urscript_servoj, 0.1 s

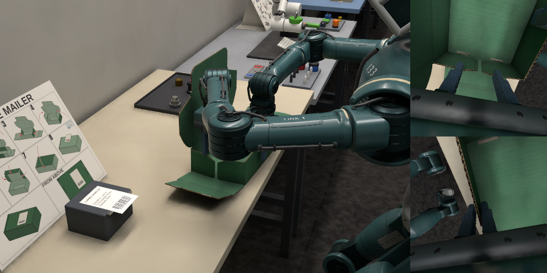R joints 85 15 -95 100 84 -84 -4, 393 13 48, 0 2 -100, 100 0 0, 12. L joints 86 32 -88 94 86 -90 -28, 479 116 82, 1 0 -100, -100 2 -1, 55. Torso joints 336. Base. Camera -44 1186 752, 41 -79 -46, -89 -46 -1
servoj([1.4868, 0.2535, -1.6531, 1.7481, 1.4740, -1.4674, -0.0696]) # right
rq_move(228) # right
servoj([1.4943, 0.5508, -1.5349, 1.6450, 1.5033, -1.5657, -0.4938]) # left
rq_move(128) # left
set_torso([0.336])
set_base([0.000, 0.000, 0.0000])

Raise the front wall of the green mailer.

servoj([1.5378, 0.2962, -1.6018, 1.7840, 1.5321, -1.5205, -0.0596]) # right
rq_move(200) # right
servoj([1.4753, 0.5472, -1.5468, 1.6316, 1.4926, -1.5464, -0.5034]) # left
rq_move(125) # left
set_base([0.000, 0.000, -0.0002])
